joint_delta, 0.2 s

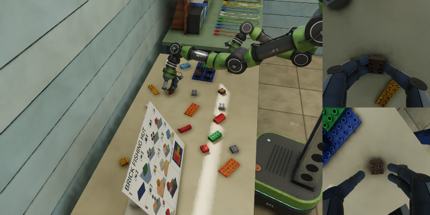R joints -6 3 111 34 -91 127, 497 -118 788, 0 0 -100, -40 -92 0, 45, tips 0 -32 146, 12 31 146, -12 31 146. L joints -3 44 44 -40 -85 -93, 722 259 767, 0 0 -100, 15 99 0, 26, tips 0 21 144, 12 -21 146, -12 -22 146. Torso joints 540. Base. Camera 88 1280 1724, 42 -61 -67, -84 -54 -4

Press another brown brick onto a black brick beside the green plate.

R500500500500500500499t500500500i500500500m500500500 L486480575503464456486t500480492i500518494m500517494 B500500500
